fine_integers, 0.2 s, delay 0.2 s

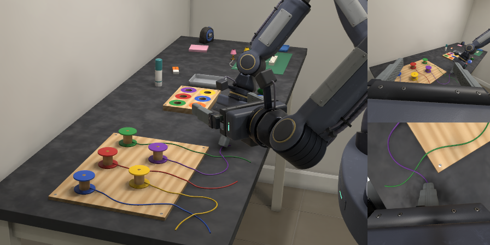R 479 -183 820, 24 38 -89, 85 -53 0, 0. L 429 242 1093, 62 -78 -7, -78 -62 3, 110. Camera 303 1277 1492, 18 -90 -39, -98 -20 2
47916,-18347,82016,-24962,-13828,-5906,0,42908,24161,109346,17576,-8154,16127,11000

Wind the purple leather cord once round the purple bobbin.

48791,-18052,83940,-24964,-13808,-5922,0,42858,24153,109369,17565,-8165,16141,11000
